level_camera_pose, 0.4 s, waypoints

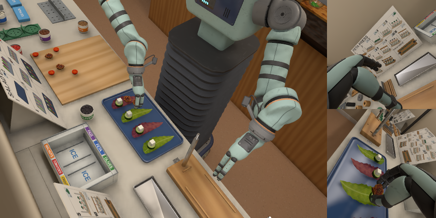R 44 828 715, -1 100 1, 18 1 -98, 26, tips 13 21 104, 18 59 105, 3 60 105. L 283 623 361, 0 100 0, 69 0 73, 81, tips 13 10 103, 18 -89 104, 3 -90 105. Base. Camera 908, 13 76 64, 98 -17 0
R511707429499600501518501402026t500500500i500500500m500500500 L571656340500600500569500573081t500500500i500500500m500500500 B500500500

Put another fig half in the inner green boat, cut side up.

R513711428499600500521500402012t501506499i500496499m500497499 B501501500
